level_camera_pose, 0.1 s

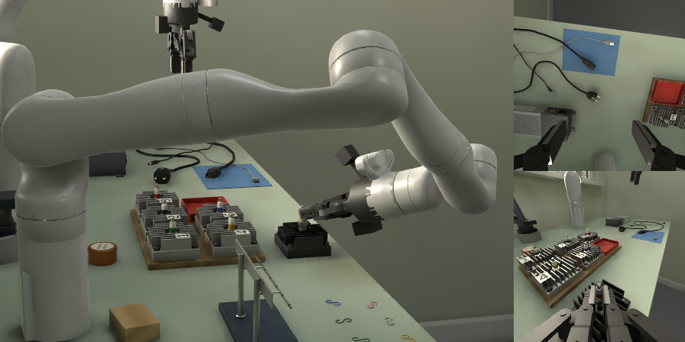R 106 435 1429, -72 36 59, 64 1 77, 9. L -163 251 1877, 0 100 0, 35 0 -94, 85. Camera 511, 0 25 97, 100 -1 0
R526609607428536559564501577009 L459563719500600500535500406085

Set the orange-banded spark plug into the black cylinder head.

R526611607428536559564501577000
